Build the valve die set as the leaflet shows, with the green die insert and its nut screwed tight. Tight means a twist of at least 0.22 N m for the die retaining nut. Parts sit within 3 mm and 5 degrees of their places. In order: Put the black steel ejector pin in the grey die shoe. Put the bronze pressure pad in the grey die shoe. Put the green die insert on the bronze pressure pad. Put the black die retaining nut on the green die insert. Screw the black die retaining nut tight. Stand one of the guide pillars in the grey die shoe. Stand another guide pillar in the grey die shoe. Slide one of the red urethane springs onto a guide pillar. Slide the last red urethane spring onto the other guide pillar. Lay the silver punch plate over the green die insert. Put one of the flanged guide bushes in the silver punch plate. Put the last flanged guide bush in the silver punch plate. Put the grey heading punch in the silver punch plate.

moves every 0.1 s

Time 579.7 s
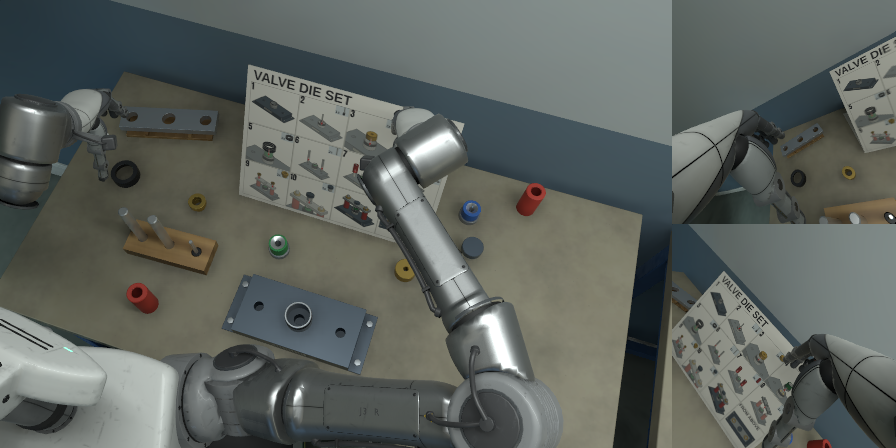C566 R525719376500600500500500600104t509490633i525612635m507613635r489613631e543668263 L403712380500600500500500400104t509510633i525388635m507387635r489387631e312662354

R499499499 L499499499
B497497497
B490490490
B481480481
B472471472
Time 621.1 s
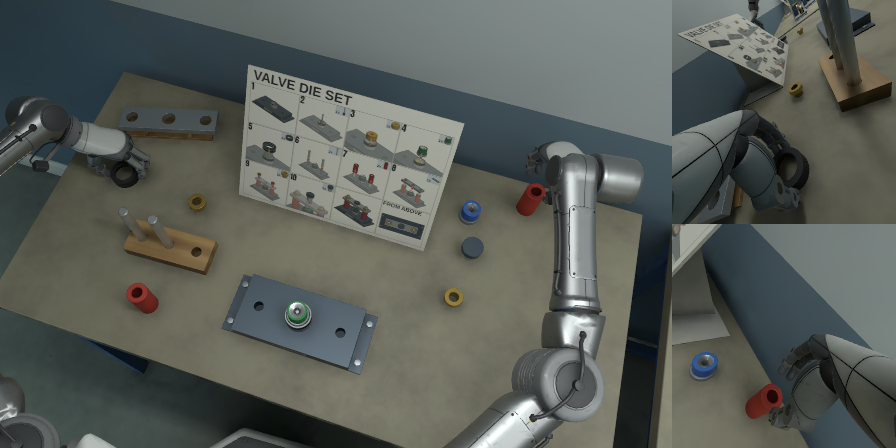C566 R599763388500600500480500598049t513518634i526583636m507583636r489543571e577722282 L380785407500600500400500490056t512488634i526415635m507416635r489457571e325715328

Lt502475497i499510499m500508498
Lt501478497r500500497
Lt501478496i499513498m500512497r500500497
L500498499t501478496r500500497
L500493499t501478496r500500497
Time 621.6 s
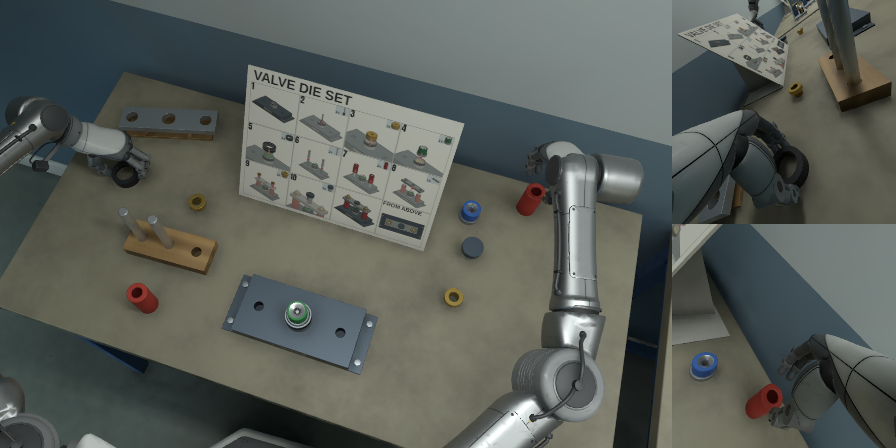C566 R599763388500600500480500598049t513518634i526583636m507583635r489543571e577722282 L379785407500600500400500490052t513484634i526415635m507415635r489457566e325715328

L500487499t501478496r500499497
L500483499t501478496m499511498r500499497e504491503
L500484498t501478496r500499497e503491501
L500489498t501478496e503496502
Lt501478496r500499498e503502502
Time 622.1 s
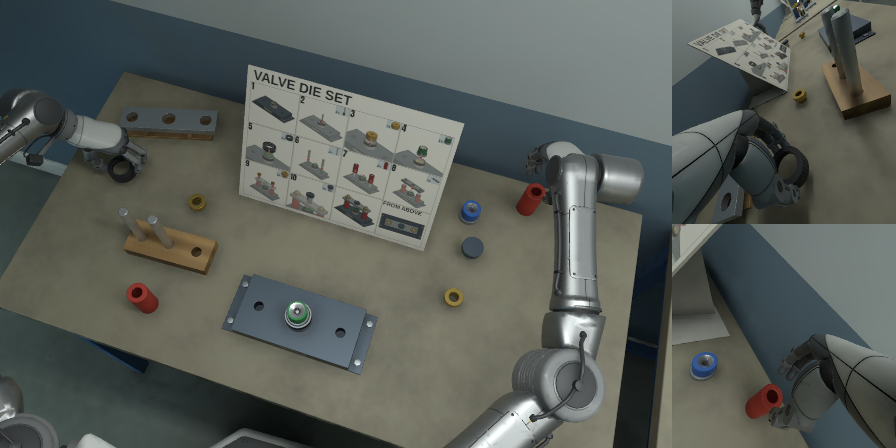C566 R599763388500600500480500598049t513518634i526583636m507583636r489543571e578722282 L380779407500600500400500490052t513484634i526415635m506415635r489455562e325711327

Lt501478496
Lt501478496r500498499
L502497498t501478496
L511489492t501478496
L521480485t501478496
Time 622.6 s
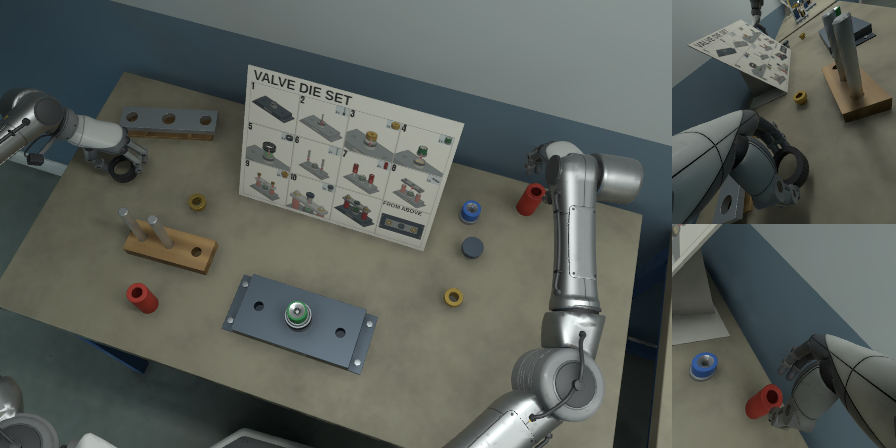C566 R599763388500600500480500598049t513518634i526583636m507583636r489543571e577722282 L380778407500600500400500490052t513484634i526415635m506415635r489453560e325710327

L532477478t501478496
L539478474t501478496e500487498
L542481472500500500500t501478496e503488501
L543483471t501478496e504488501
L542485470t501478496
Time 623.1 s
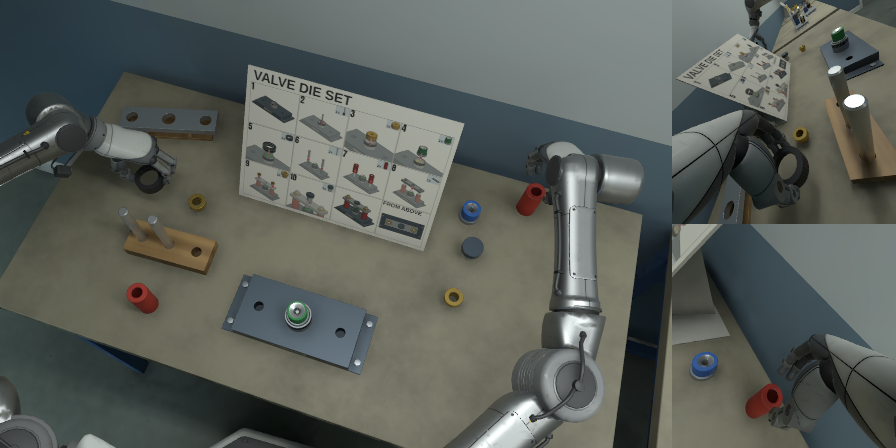C566 R599763388500600500480500598049t513518634i526583636m507583636r489543571e577722282 L402767393500600500401500490052t513484634i526416635m506416635r489453560e324703325

L541486468t501478496
L540488466t501478496
L540490466t501478496e509493506
L540491465t500478496e512492508
L539492464t500478496m500510498e513494509
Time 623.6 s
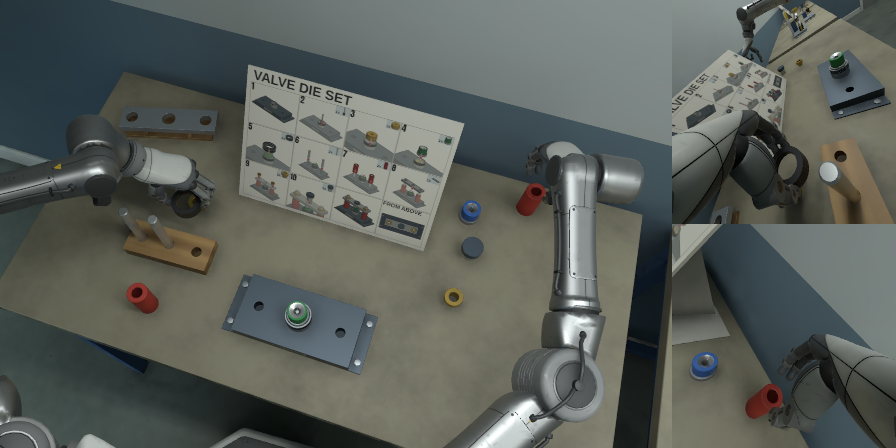C566 R599763388500600500480500598049t513518634i526583636m507583635r489543571e577722282 L424761376500600500401500490052t513484634i526416635m506416635r489453560e327698327

L538493463t500478496e516495511
L538494463500501499500t500478496i499512499
L538495462t500478496
L537496462t500478496
L537496462t500478496
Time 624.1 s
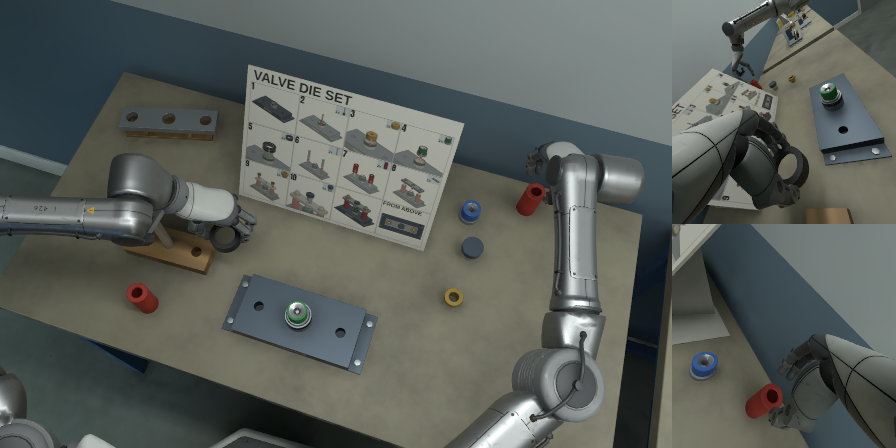C566 R599763388500600500480500598049t513518634i526583636m507583636r489543571e577722282 L443759358500600500400500491052t513484634i526415636m506415635r489453560e336696333

L537496462t500478496
L537496462t500478496e531500517
L536496462t500478496
L535497463t500478496
L533499464t500478496
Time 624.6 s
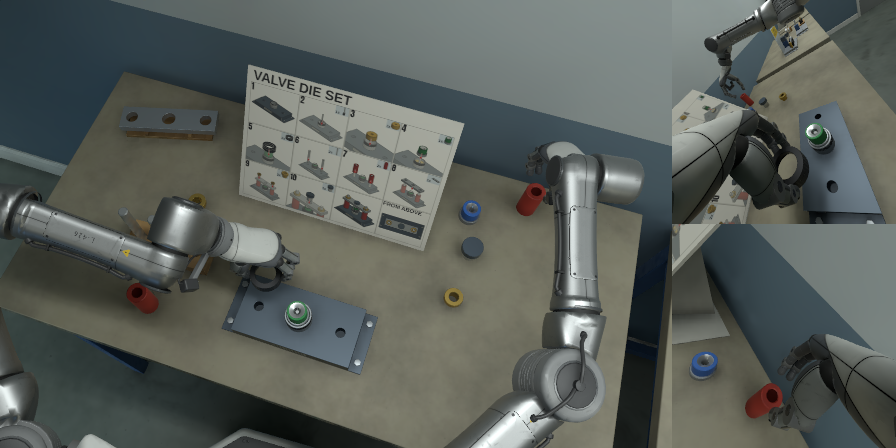C566 R600763388500600500480500598049t513518634i526583636m507583636r489543571e577722282 L466757336499600500400499491052t513484634i526415636m506415635r489453560e353696342

L530500468500501499500t500478496
L527503471t500478496
L519506479t500478496
L510508488t500478496
L503505495t500478496m500511497
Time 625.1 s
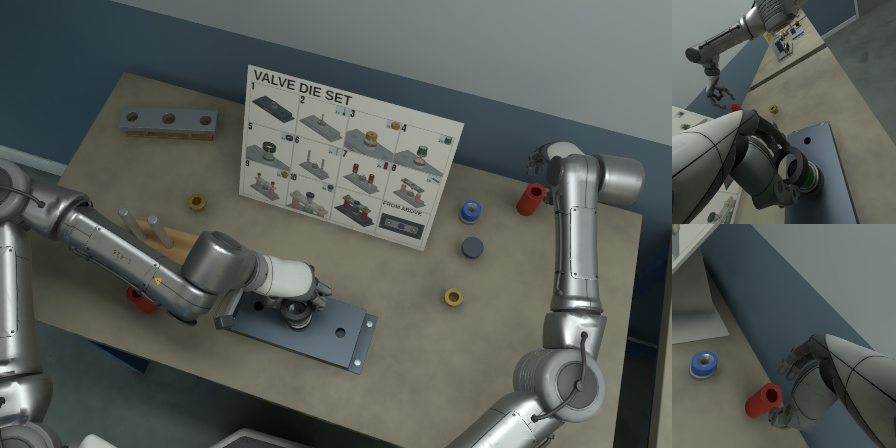C566 R600763388500600500480500598049t513518634i526583636m507583636r489543571e577722282 L479760324500600500400500491052t513484634i526415636m506415635r489453560e368701347

L499501498t500478496
Lt500478496
Lt500478496
Lt500478496
Lt500478496
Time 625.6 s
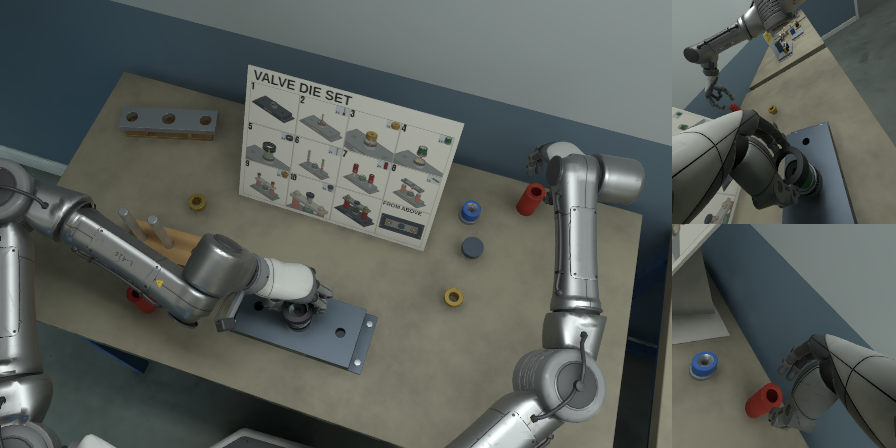C566 R600763388500600500480500598049t513518634i526583636m507583635r489543571e577722282 L479761324500600500400500492052t513484634i526416636m507416635r489453560e369702348

L498499500t500478496m500510498
L497499500t500478496
Lt500478496
Lt500478496
Lt500478496
L499499499t500478496
L499502498499500500500t500478496i498512498
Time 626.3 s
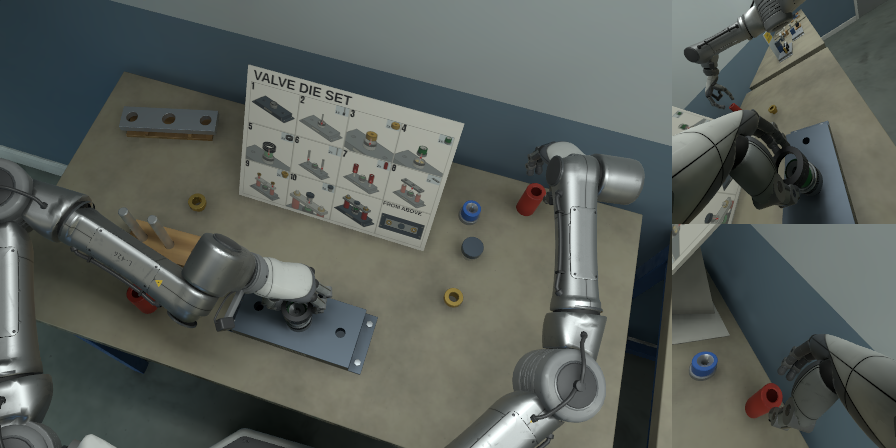C566 R600763388500600500480500598049t513518634i526583636m507583636r489543571e577722282 L479761324500600500400500492052t513484634i526416636m507415635r489453560e368702348

L498508498498500500500t500478496e499506501
L497509499498500500500t500478496e497506501
L498505499t500478496e498504501
L499503499t500478496e499504501
L499505498t500478496e500506501
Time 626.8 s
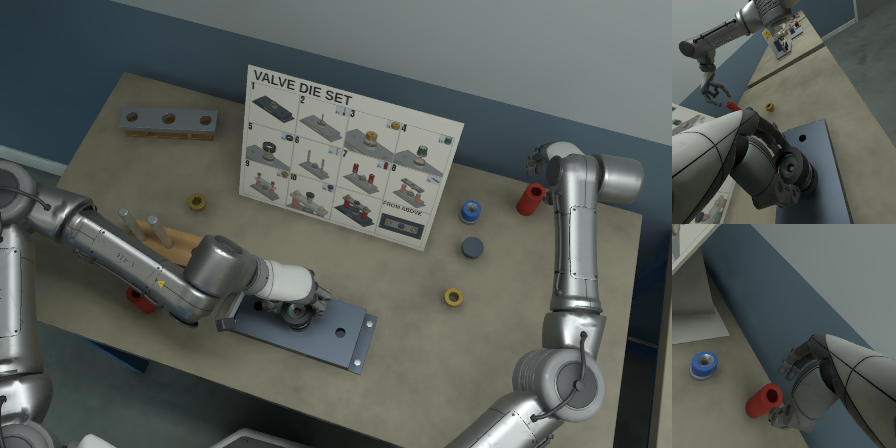C566 R600763388500600500480500598049t513518634i526583636m507583636r489543571e577722282 L478764323500600498400500492052t513484634i526416636m507415635r489453560e368704348

L499507499t500478496e501507501
L499508499t500478496e502508501
L499507499t499478496e501507501
L499506499t499478496
L499504499t499478496
